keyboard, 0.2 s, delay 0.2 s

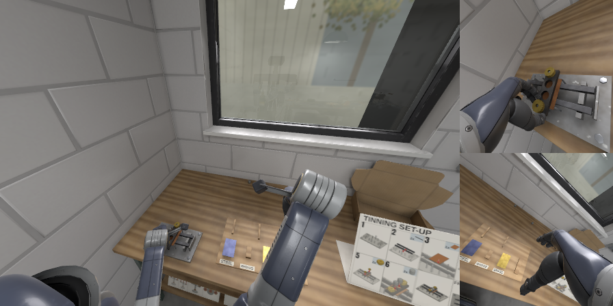R 175 405 308, 0 100 0, 31 0 95, 96, tips 15 -12 123, 21 106 124, 4 106 125, -13 107 122, -28 104 102. L -300 731 409, -1 100 2, 52 2 -85, 30, tips 15 -24 124, 24 -69 125, 6 -69 126, -10 -40 66, -21 -39 60. Base. Camera 803, 0 51 86, 100 0 0

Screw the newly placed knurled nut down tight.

L> e9 x8 middle 0 -2 -1
